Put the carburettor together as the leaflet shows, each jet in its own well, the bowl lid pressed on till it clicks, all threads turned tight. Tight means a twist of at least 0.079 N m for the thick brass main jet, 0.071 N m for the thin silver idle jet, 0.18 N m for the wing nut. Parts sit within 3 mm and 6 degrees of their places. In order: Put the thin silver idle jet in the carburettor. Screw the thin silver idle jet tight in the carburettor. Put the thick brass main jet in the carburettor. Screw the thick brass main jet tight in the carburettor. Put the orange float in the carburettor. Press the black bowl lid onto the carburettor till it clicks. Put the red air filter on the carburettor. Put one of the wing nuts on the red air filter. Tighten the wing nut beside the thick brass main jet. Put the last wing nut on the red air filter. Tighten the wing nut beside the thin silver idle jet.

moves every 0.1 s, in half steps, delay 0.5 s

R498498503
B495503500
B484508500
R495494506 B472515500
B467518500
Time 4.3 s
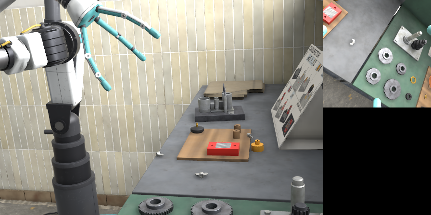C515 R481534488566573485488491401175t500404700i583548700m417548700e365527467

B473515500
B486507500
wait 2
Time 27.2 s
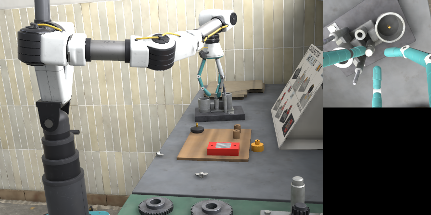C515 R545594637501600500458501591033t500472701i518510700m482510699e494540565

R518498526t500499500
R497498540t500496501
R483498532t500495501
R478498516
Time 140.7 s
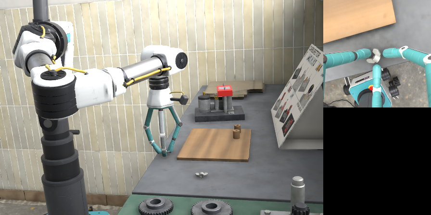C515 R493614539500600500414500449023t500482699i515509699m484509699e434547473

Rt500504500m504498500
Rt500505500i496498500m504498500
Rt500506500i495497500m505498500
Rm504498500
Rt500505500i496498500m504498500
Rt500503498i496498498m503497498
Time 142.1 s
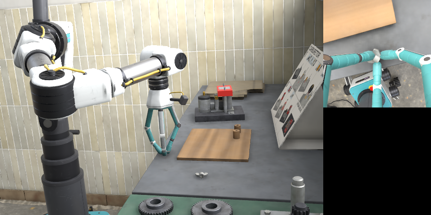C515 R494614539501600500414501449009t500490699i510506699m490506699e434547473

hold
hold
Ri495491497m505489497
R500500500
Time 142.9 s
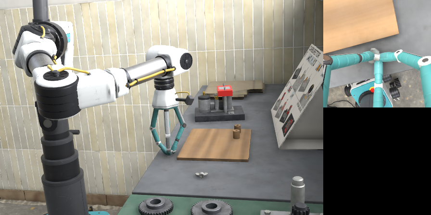C515 R498614538500600501414501449005t500490699i506506698m494506698e436548474

Rt500499500i501500500m499501500
Rt500498500i502500500m498500500
Rt500497500i502500500m498500500
Rt500494500i506502500m494502500
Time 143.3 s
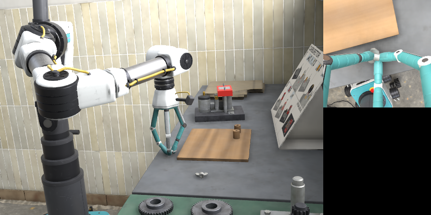C515 R498614538501600501414501449005t500490699i506506698m494506698e436547474

Rt500493501i508502501m492502501
Rt500493501i509503501m492502501
Rt500494502i508502502m493501502
R499498502i507502502m494501502
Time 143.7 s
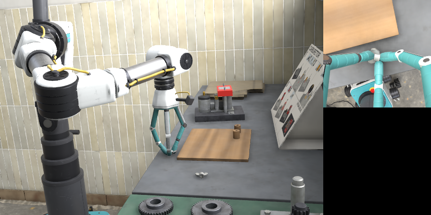C515 R498614538501600500414501449009t500488699i507507698m492508698e436547474

R499496502t500501500i500499500m500499500
R499494502t500507498i492496498m508496498
R499484502t500511496i486492495m514493495
R498476503t500499501i501501501m499501501
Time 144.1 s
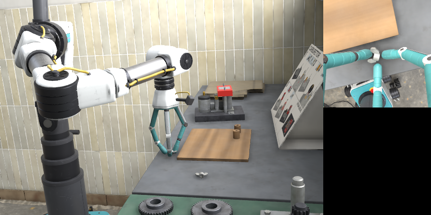C515 R498614538501600500414501449022t500482699i515509698m485509698e436547474

R498476503t500494502
Rt500494502i508504503m492505503
Ri503502501m497502501
Rt500501500
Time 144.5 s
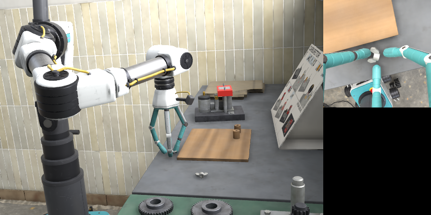C515 R498614538501600500414501449016t500485698i512507698m488507698e436547474

Rt500501500i499500500
hold
R503496502492488507500t500494500i504502500m496503500
R509492504481466515500
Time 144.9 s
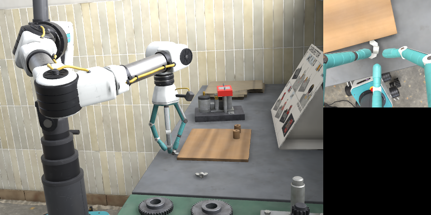C515 R498611538501600500414501449024t500481700i516509700m484509700e437547474

R515490507471448525500t500496500e589490545
R520488507466436532500e606466556
R518496506469440531500m499500500e597450551
R513510503478454526500e569452538
R504518495487470517500e539464522
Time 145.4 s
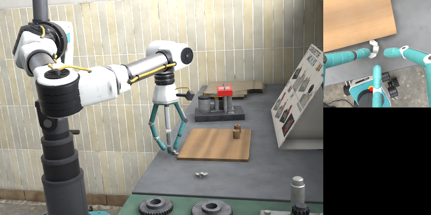C515 R498610538498600497417496444032t500477700i519511700m481512700e440547476

R495514486493484510500e509472502
R488506483e492478491
R486496482e485480486
R487492485e484484485
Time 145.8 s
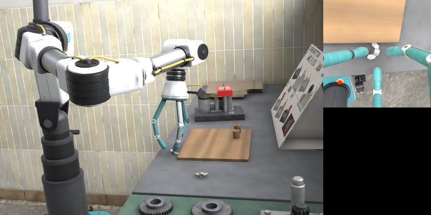C515 R500610538486597480439476425034t500476700i520512700m480512700e453543482

R490490487e485488486
R490490487
R488490489
R488484489501500498500
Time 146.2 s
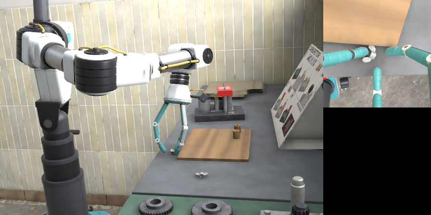C515 R499612535483595474448469420035t500476700i520512700m479512700e457537484

R489472492505500496500
R488464496512500491500
R487466500524500485500
R486472505534500478500
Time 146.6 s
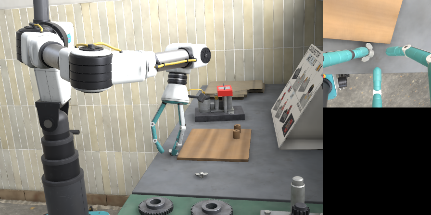C515 R498611532483595474448469420035t500476700i520512700m479512700e454535482

R485478506539502475500
R488482506534502478500
R491486506521500486500
R496492505510500493500
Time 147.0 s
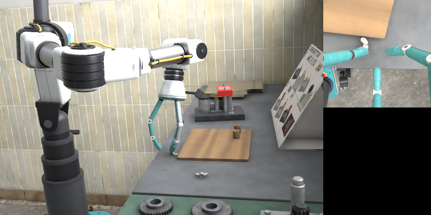C515 R497607531487597479447476419035t500476700i520512700m479512700e449533478

hold
hold
hold
R513512510487500507500
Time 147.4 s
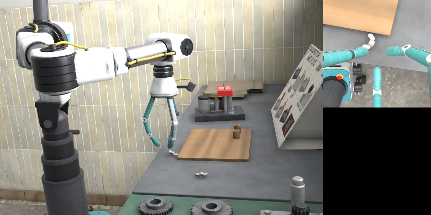C515 R496604533499600498445498416035t500476700i520512700m479512700e435533471

R525526517476500515500
R529542517474498518500
R520548510479500514500
R502538497
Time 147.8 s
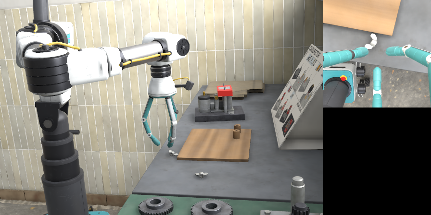C515 R495604534500600500445500416035t500476700i520512700m479512700e434533471

R490522487
R488506483
R489496484
R490492487
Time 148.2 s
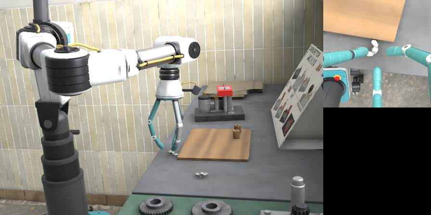C515 R499610535492599488446485417035t500476700i520512700m479512700e446535477

R490490487
R488492489
R488492486
R488492486
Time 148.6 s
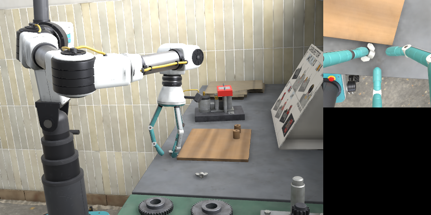C515 R498612532490599486446483418035t500476700i520512700m479512700e445536477

R490490487
R490478493502500497500
R490466500506500495500
R488458509517500488500
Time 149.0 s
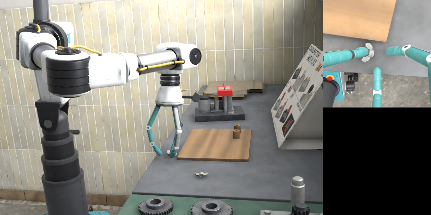C515 R496611530490599486446483418035t500476700i520512700m479512700e443535475

R487458517526500482500
R489470514525500484500
R493482510
hold
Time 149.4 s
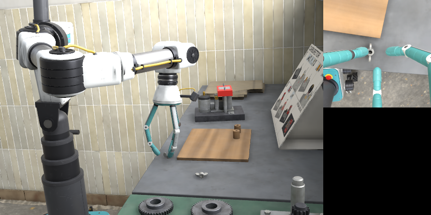C515 R495609528492599487446485417035t500476700i520512700m479512700e440534473

hold
hold
hold
R502500501500532500500t500501499i498499499m502499499
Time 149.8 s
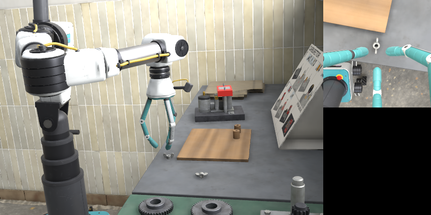C515 R494604531500600499445499416035t500476700i520512700m479512700e431533469

R507504500500564500500t500506499i493496498m507496498e502496501
R513506500500590500500t500502500i498499500m502499500
R514508498499594502500t500501500i498499500m502499500
R510522500500576500500t500505499i493496498m507496498
R504538501500550500500t500501500i498499500m502499500
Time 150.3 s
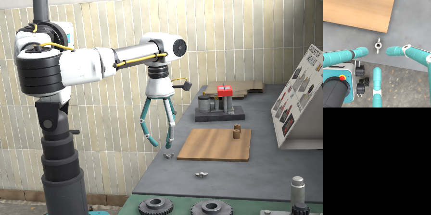C515 R494604531500600500445500417034t500476700i520512700m479512700e430533469

R502548501t500505499i494497499m505497499
R500546500t500498501i505503502m496502502
R499532502498504499500t500498501m496502501
hold
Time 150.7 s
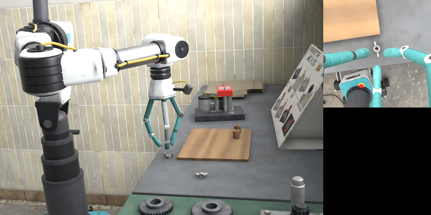C515 R496605531500600500417500445027t500479699i517510699m483510699e431532470

hold
hold
hold
Rt500505500i496497500m504498500
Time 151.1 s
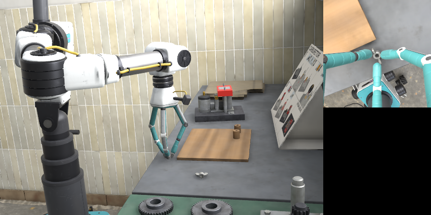C515 R497612530500600500407500464020t500483699i514508699m486508699e432535470

hold
Rt500505500i496497500m504498500
Rt500505500i496498500m504498500
Rt500505500i496498500m504498500
Rt500505500i496498500m504498500
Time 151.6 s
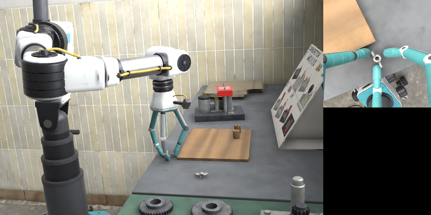C515 R497614530500600500407500464025t500481700i516510699m483510699e432535470

Rt500499500i500500499m504497500
R499500502t500499500m501500500
Rt500506498i493496498m505497498
Rt500511497i488493496m510494496
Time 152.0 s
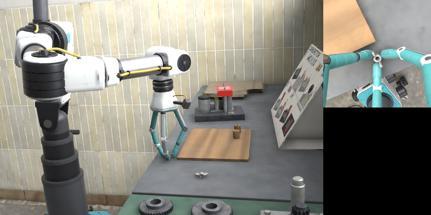C515 R497614530500600500407500464013t500488700i512507700m489507699e432535470

Rt500513496i484491495m514492494
Ri485491494
R499494502t500510496
R499488502i486492494
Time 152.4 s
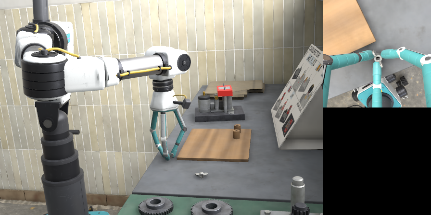C515 R497614530500600500407500464012t500488700i513507699m490506700e432535470

R499472502
R498454503
R498436503
R498422503
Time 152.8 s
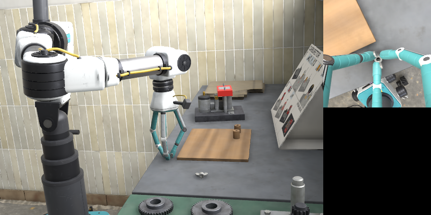C515 R497614530500600500407500464008t500491699i510506699m490505699e432535470

R499426502
R499450502i485493494
hold
hold
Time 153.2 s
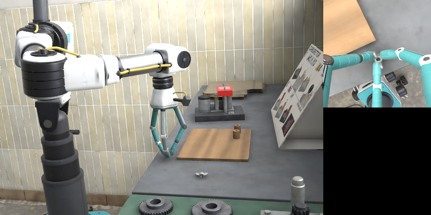C515 R497609530500600500407500464008t500491699i510506699m491506699e432534470

hold
hold
R517486533520484487500
R535478562539468475500
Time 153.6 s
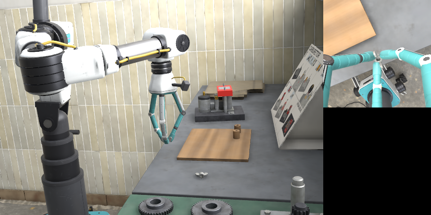C515 R497599530500600500407500464008t500491699i510506699m490506699e432532470

R550472586554458463500t500509497m515493494
R556470595557454455500e449506484
R560470599557454448500
R562470600555454444500
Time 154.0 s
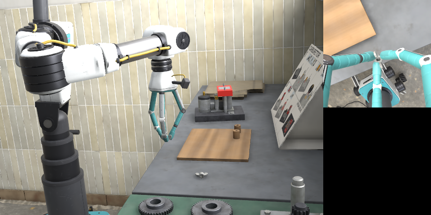C515 R497599530500600500407500464008t500491699i510507699m490505699e432532470

R562470600551458440500
R564470601542460442500
R565470605528462446500
R567468609514464453500
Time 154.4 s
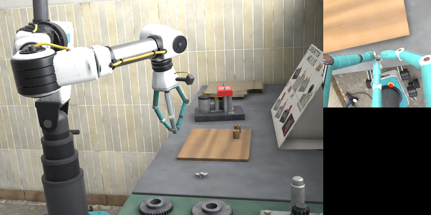C515 R506595545516594529420529448008t500491699i510507699m490506699e426533468

R568466615496464462500
R567464619480464470500e629508558
R569460621462464481500t499509497i484493494m515494494e659480579
R569460621447464490500
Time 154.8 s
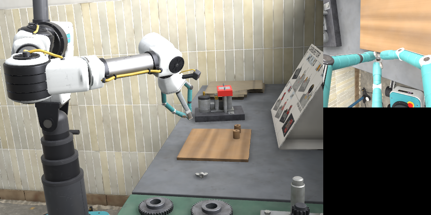C515 R517589563531576557447564444008t500491699i510507699m490506699e425537468

R570458619434464500500
R570458619427462507500
R569456618422460513500
R566458618424458517500
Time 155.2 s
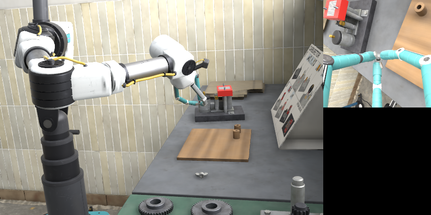C515 R527585579534570563471572437008t500491699i510507699m490506699e438541473

R562460613429460521500
R557466609435460523500
R545484590447466520500t499508498i485491494m516495494
R530508566461476515500
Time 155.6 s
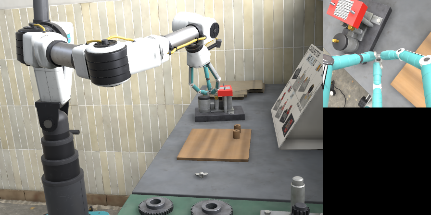C515 R539580599521589541491544411008t500492699i510507699m490506699e476528503

R516520538476486509500
R507516518
hold
hold
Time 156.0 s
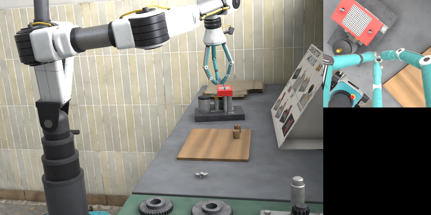C515 R549575614504600507510507401008t500492699i510507699m490506699e492514545

R498500503
Rt499508497i484493493m515494494
R499502504501500498500
R505510506
